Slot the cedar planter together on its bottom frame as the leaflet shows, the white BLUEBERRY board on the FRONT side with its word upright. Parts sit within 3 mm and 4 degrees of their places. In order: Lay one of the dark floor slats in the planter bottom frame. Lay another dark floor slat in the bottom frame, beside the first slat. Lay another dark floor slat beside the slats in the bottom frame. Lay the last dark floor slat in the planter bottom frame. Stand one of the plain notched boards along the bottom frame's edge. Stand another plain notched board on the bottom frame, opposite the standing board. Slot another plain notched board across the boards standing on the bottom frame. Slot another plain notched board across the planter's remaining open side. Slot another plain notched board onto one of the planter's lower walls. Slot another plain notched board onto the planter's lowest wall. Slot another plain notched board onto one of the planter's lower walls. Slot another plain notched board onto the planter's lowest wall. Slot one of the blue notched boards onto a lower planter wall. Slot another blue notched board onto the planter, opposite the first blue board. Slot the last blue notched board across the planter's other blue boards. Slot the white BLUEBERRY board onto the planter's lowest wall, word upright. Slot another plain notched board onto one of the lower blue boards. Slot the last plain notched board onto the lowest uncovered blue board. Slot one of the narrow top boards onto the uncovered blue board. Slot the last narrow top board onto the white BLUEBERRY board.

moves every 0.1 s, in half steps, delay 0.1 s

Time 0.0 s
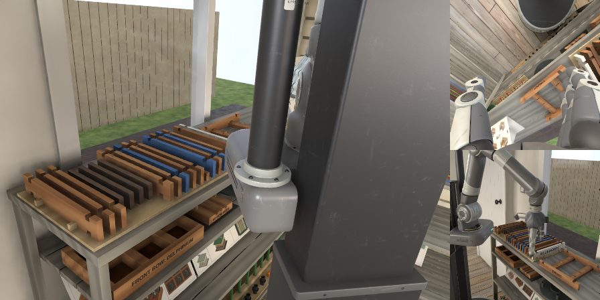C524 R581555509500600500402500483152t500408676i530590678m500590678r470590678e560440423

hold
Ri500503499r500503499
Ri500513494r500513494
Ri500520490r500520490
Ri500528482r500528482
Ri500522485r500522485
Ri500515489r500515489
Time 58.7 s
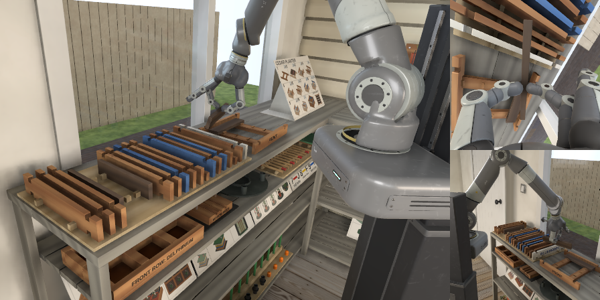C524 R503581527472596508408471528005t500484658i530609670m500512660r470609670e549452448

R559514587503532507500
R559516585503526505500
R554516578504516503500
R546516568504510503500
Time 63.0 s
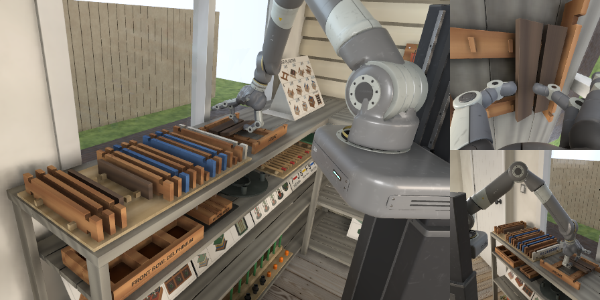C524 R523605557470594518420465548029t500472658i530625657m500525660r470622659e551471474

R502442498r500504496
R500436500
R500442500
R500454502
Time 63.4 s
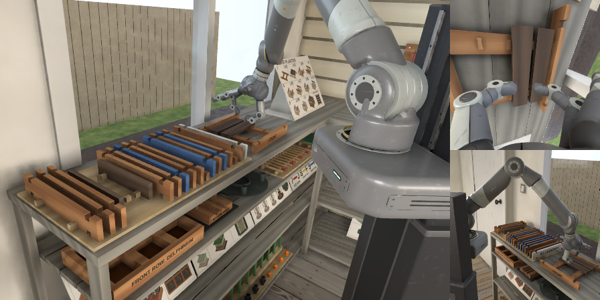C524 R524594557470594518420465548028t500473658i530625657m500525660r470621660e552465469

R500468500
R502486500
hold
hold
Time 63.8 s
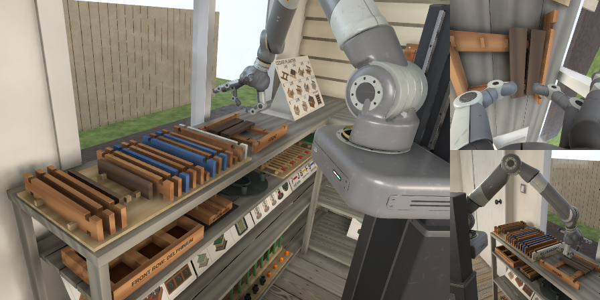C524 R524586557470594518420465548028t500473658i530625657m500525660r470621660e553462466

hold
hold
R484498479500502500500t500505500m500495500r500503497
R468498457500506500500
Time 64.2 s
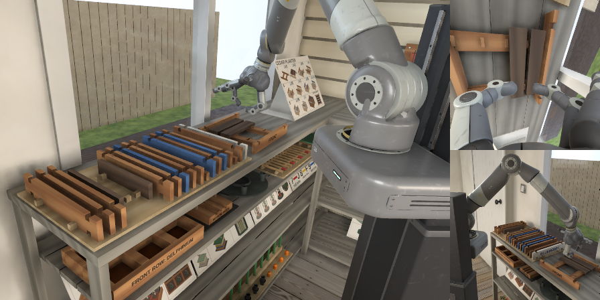C524 R524587556470594518420465549028t500473658i530625657m500525660r470621660e553462466

R450496433500512500500m500495500
R442496420500520500500t500499499m500499499
R440498419500528500500t500501499i500497502m500496498r500503497
R442498422500532500500t500501500i500500501m500499500r500504496
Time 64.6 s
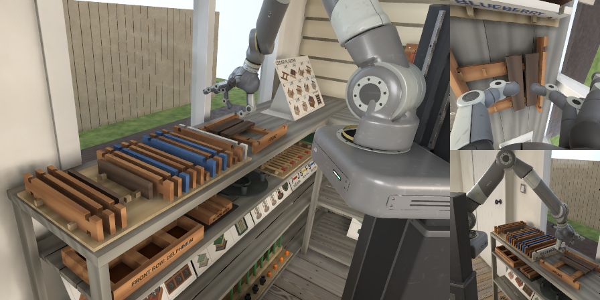C524 R512586541472594521427465558019t500477658i530625657m500520660r470620661e549457456

R443498424500534500500t500500499m500498499r500504496
R445498424502534500500t500502500i500502499m500500501r500505495
R447496429502532500500t500502499i500499501m500497499r500504496e471492431
R448498431500532500500t500504499i500493506m500494498r500501499e473494438
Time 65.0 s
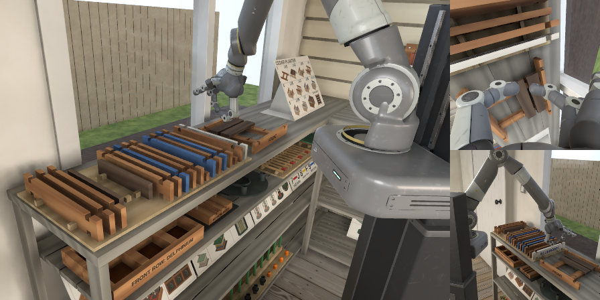C524 R500585525478593529444464575017t500478657i530625657m500518660r470619662e540453439

R448498431500532500500t500501501i500499500m500501501r500505496e468500433
R445498428502534498500t500500501i500502498r500505496e463506428
R443500426502534498500e459512425
R443498426500536500500r500504496e458516423
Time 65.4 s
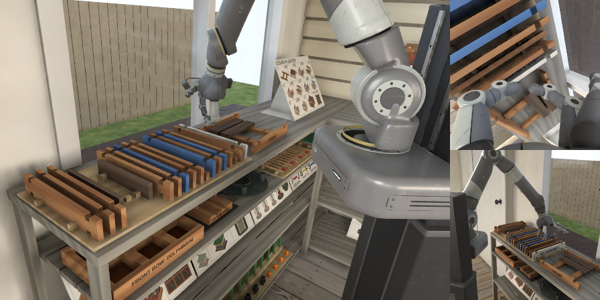C524 R488585509486593534465463586015t500480658i530623658m500518660r470622660e534453425

R443500426500536500500e461520425
R443500424502536498500e462526423
R443500424502536498500
R441500425502536498500
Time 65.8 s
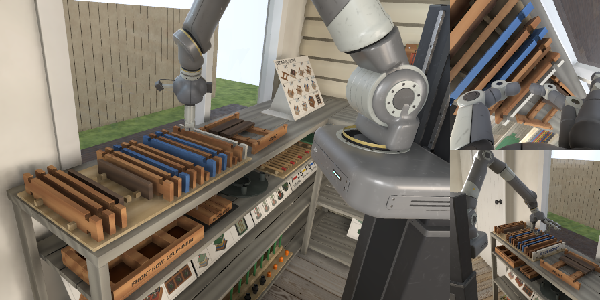C524 R476584492496593537490462592016t500479658i530625657m500518660r470624657e526457408

R441500425500536498500
R443500426500536500500
R443502426502534500500
R443502426502534498500
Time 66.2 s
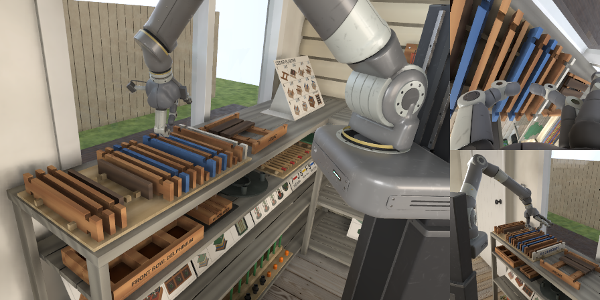C524 R463584476506592538516461591016t500479658i530625657m500518660r470625657e517466390

R443502426500534498500
R443502428500534498500
R441504425500534498500
R438506421500530500500
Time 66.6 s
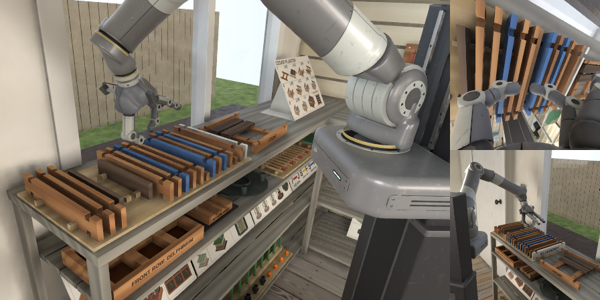C524 R450584459517592536540460583016t500479658i530625657m500518660r470625657e510479379

R441506424500522500500
R450508433500514500500
R459512447498508500500
R469516461498502500500
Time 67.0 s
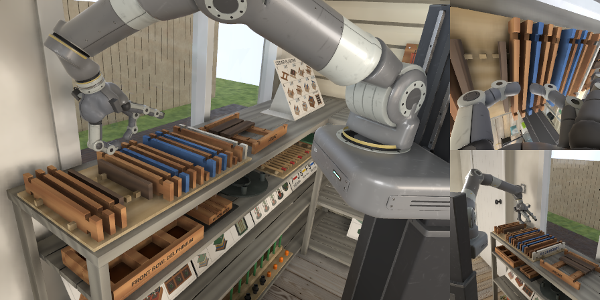C524 R438586443523591534552459575016t500479658i530625657m500518660r470625657e505490375

R482518478
R493522493
R500516500
R500508502
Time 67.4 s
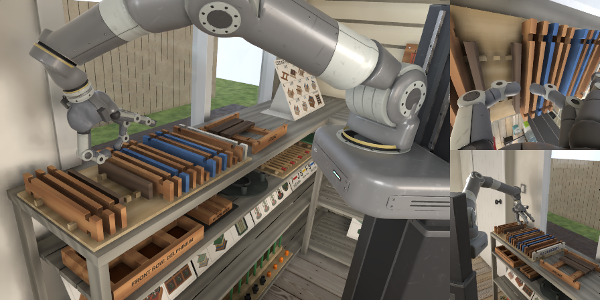C524 R435590438523591533552459575016t500479658i530625657m500518660r470625657e503495375

hold
hold
hold
R511508494
R521520488
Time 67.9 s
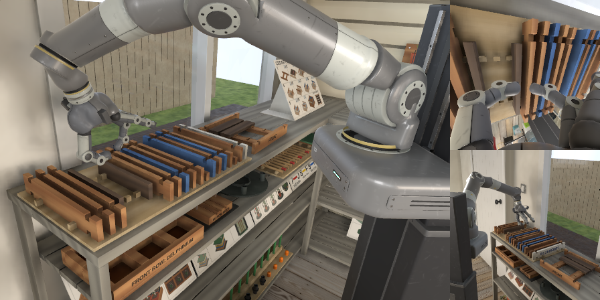C524 R435591439523591533552460575016t500479658i530625657m500518660r470625657e503495375

R524528482
R524532480
R519532487
R511528494
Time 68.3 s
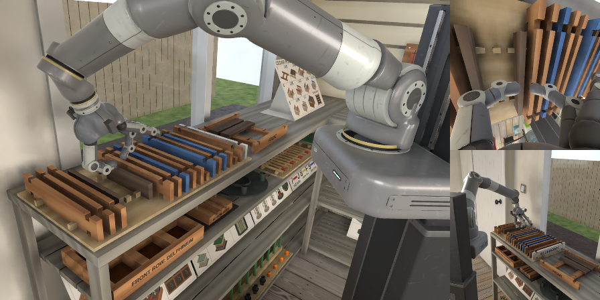C524 R440597435523592533552460575016t500479658i530625657m500518660r470625657e505495370

R505522497
R502518498
hold
hold
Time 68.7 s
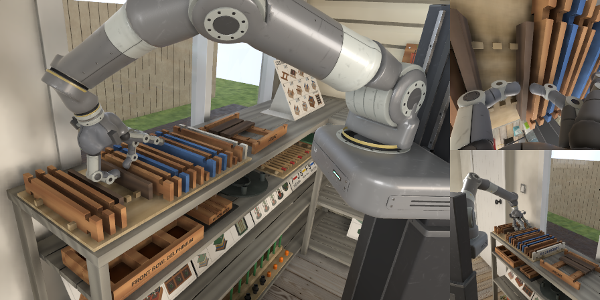C524 R441602434523591533552460575016t500479658i530625657m500518660r470625657e504497369

hold
hold
Rt500505500m500495500
hold
Rt500505500m500495500
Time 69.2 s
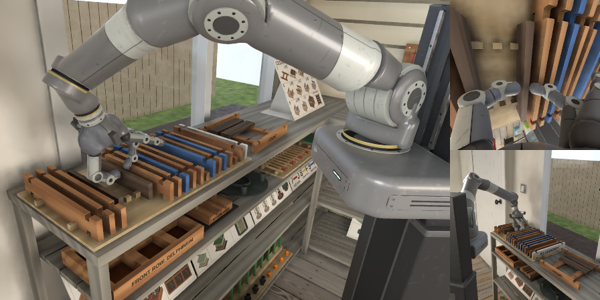C524 R441602434523592533552460575014t500480658i530625657m500518660r470625657e504497369

Rt500504500m500498500
Rt500504500m500500499
Rt500499499m500497498
Rt500501498i500496503m500493496r500496503
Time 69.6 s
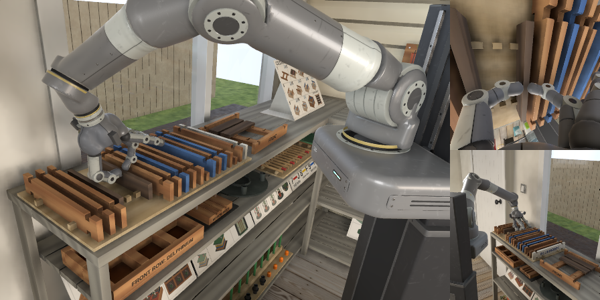C524 R441602434523591533552460575007t500485658i530625657m500515661r470625657e504497369

Rt500502497i500493506m500489494r500493506
Rt500504497i500493506m500489495r500492506
Rt500505497i500492506r500492506
Ri500492506r500492506
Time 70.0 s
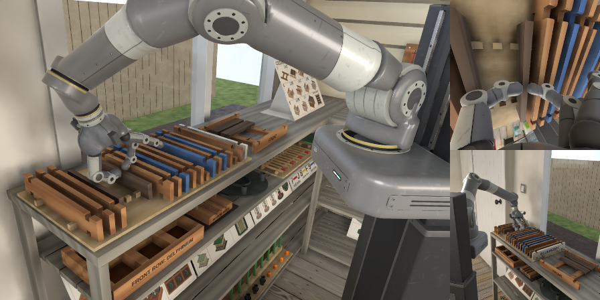C524 R441602434523591533552460575007t500484658i530619661m500514660r470619662e504497369

Ri500492506r500492505
Ri500492505r500492505
R500490500i500492505r500492505
R500468500i500492505r500492504
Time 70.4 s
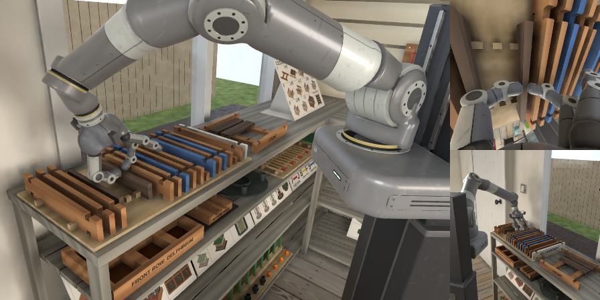C524 R441602434523591533552460575007t500483658i530610668m500513660r470609668e504497369

R500438502i500492505m500491495r500493504
R500412502i500491504r500493504
R506402509
R518404522500498498500i500496502r500494503
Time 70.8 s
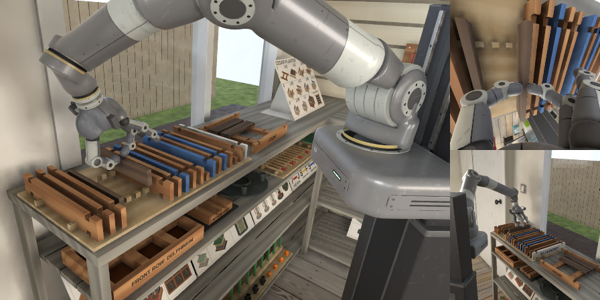C524 R441589434523592533552460575006t500483658i530600674m500513660r470601673e508490370

R533418541500492498500i500498501
R547436560500486498500
R560456571500478498500
R563470575502470498500
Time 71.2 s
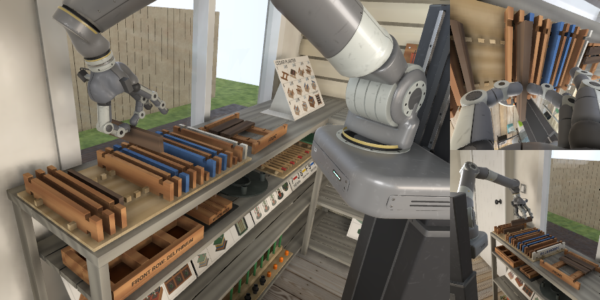C524 R448571443521591535547460578006t500483658i530595676m500513660r470595676e515477372

R563482575502466498500
R563490575502466498500
R562496577502464500500
R563498575502464500500
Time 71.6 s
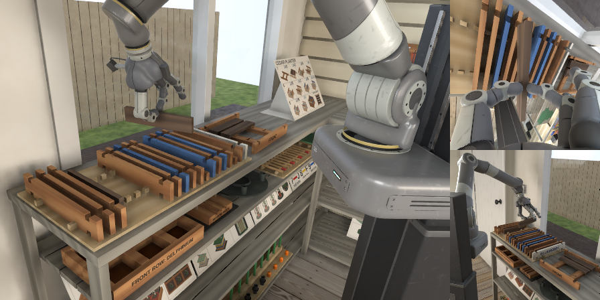C524 R462567460512591539526459587006t500483658i530595676m500513660r470595676e525463378

R563502575504466501500
R563506575504464501500
R563506575502464500500
R564508578502466500500
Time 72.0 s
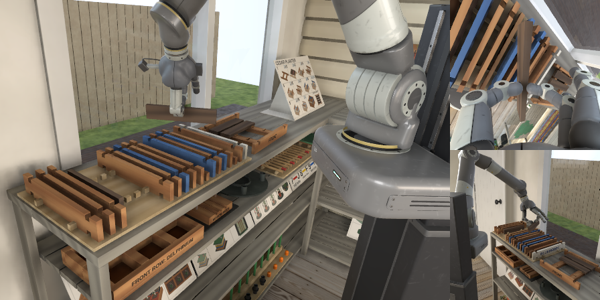C524 R476567477500590543501457590006t500483658i530595676m500513660r470595676e535453388

R563510575502466500500
R561512575502464500500e541474571
R558510570502468500500e535482564
R548510558502474502500e528486554
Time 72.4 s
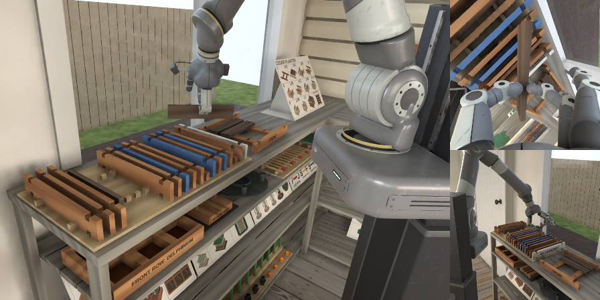C524 R489570494489590542476456587006t500483658i530595676m500513660r470595676e544445404

R538508548502478502500e525490550
R536508544502480500500e525492550
R535508541500482500500t500507496m500490495e525494548
R533508539500482500500e526496546
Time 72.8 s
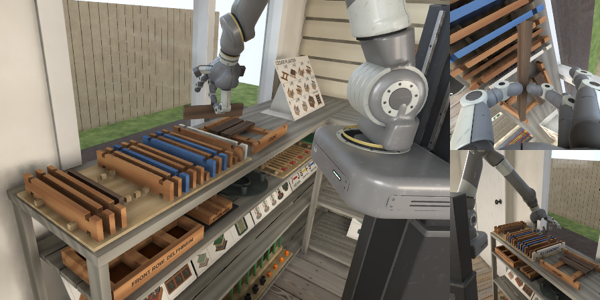C524 R499572506480589540460455580006t500483658i530595676m500513660r470595676e550443416

R530508536502482502500e526498546
R530508536500484502500e526498544
R532508537500482500500e526500546
R532508537500482500500e524502543
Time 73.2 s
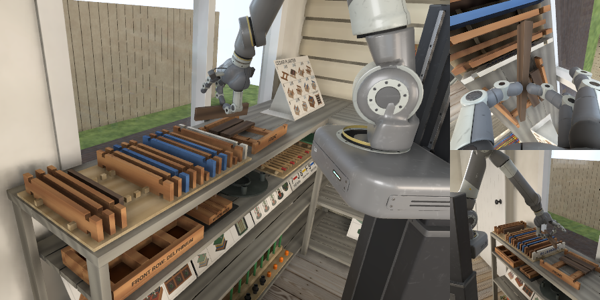C524 R506574514475589537450455574006t500484658i530595676m500513660r470595676e555443426

R531508539502482502500e521504541
R531508539502482502500e517506540
R538512546500478500500e512510545
R543514551500474500500e512516553
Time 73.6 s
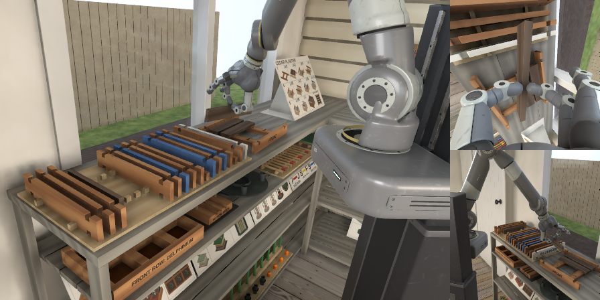C524 R512576523469589534441454566006t500484658i530595676m500513660r470595676e560444435

R546516560502474502500e517520560
R556522570502472502500
R561526575500474502500
R558526570500482502500
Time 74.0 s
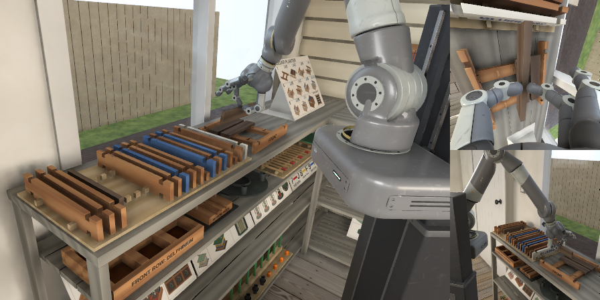C524 R523580536463589528429454552006t500484658i530595676m500513661r470595676e563448449

R548526558502490500500e521530559
R535524541
R523524527
R510524512
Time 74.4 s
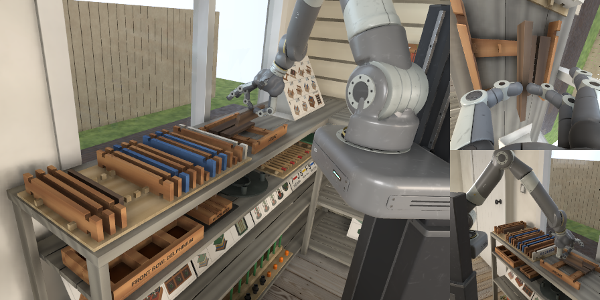C524 R533586549460588524424453545006t500484658i530595676m500513661r470595676e567455462

R502520502
R500510500
hold
hold
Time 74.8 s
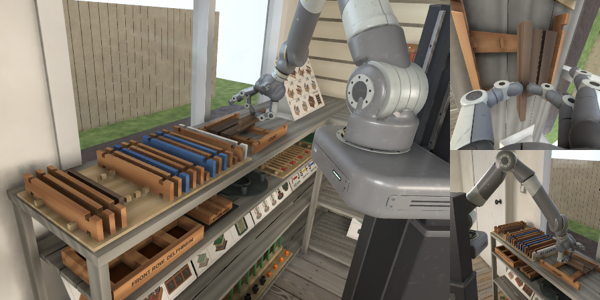C524 R535590550460588524424453546006t500484658i530595676m500513661r470595676e567457466

hold
hold
R498508500501500504500
R496518501504500509500
R493524505506500509500
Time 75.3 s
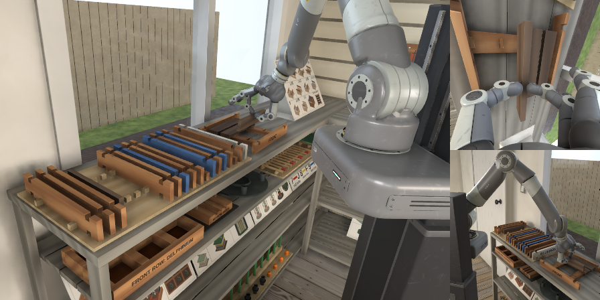C524 R534592550458587525426451545006t500484658i530595676m500513661r470595676e568458467

R491522506506500509500
R489518504
R491514504
R489510506
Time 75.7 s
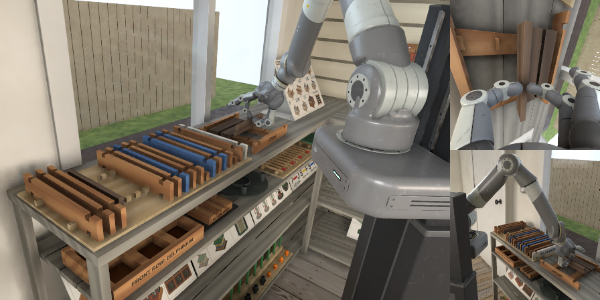C524 R532596552454584528428446544006t500484658i530595676m500513661r470595676e572461471

R491510504
R495506503
hold
hold
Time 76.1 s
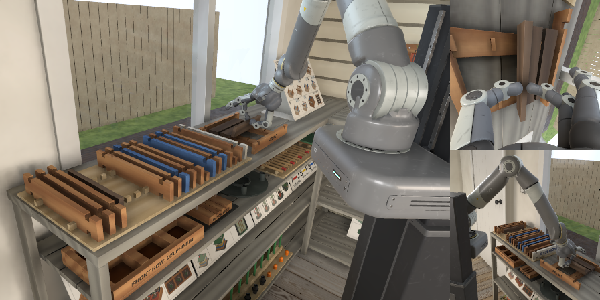C524 R531598553454584528428446543006t500484658i530595676m500513661r470595676e571462473

hold
Rt500503498m500495497
Rt500499500m500499500
Rt500498500m500502500
Rt500497500m500503500
Rt500495500i500502499m500506500r500502499
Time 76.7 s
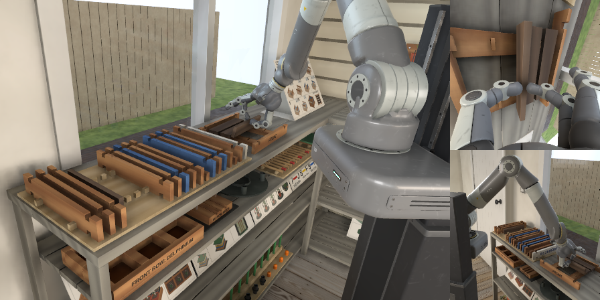C524 R531598553454584528428446543007t500483658i530595676m500514661r470595676e571462473

Rt500490501i500514493m500511500r500514493
Rt500491500i500520489r500517491
Rt500494500i500520488r500520488
Ri500515489m500502500r500517488
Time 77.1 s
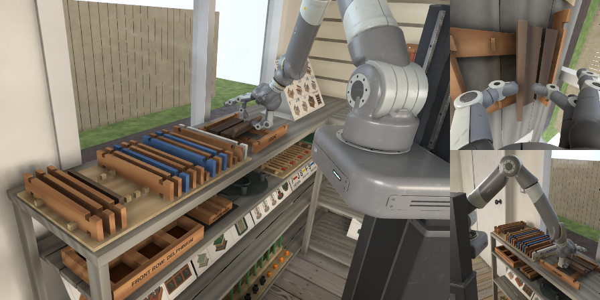C524 R531598553454584528428446543026t500474658i530610668m500524661r470608669e571462473

Ri500511491r500512490
Rr500507494
Rr500504497
Ri500502498
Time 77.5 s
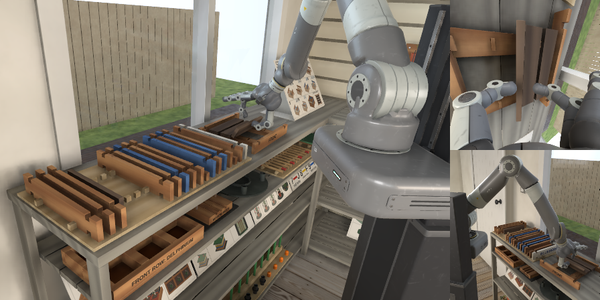C524 R531598553454584528428446543029t500472658i530623658m500525661r470623658e571462473

R500498498
hold
R502498498
R502498500
